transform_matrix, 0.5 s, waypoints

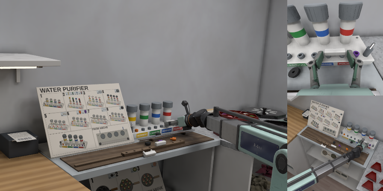R 909 -308 46, 94 0 -34, 0 -100 0, 69. Base. Camera -327 943 495, 75 -64 -17, -64 -77 6
matrix: 0.341 0.000 0.940 0.909 0.000 -1.000 0.001 -0.308 0.940 -0.001 -0.341 0.046; gripper: 0.069
base: 0.000 0.000 0.000

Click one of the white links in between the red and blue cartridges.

matrix: 0.346 0.010 0.938 0.909 0.019 -1.000 0.004 -0.306 0.938 0.017 -0.346 0.070
